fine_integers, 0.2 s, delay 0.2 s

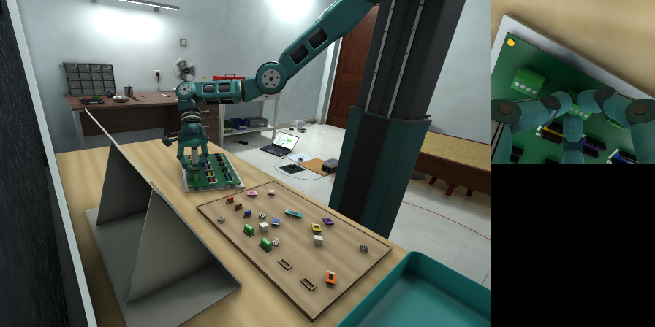R 506 -173 42, -4 -2 -100, -13 -99 3, 8, tips 0 -11 151, 11 7 151, -12 7 151. Base. Camera 681 582 400, -40 -83 -39, -91 41 7
50620,-17346,4185,31104,-1979,-529,825,0,-1064,15099,1136,656,15114,-1170,676,15148,0,0,0

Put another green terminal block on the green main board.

50541,-17371,3915,31110,-1984,-575,1407,0,-1449,15100,1380,789,15161,-1445,848,15181,-1,0,-2
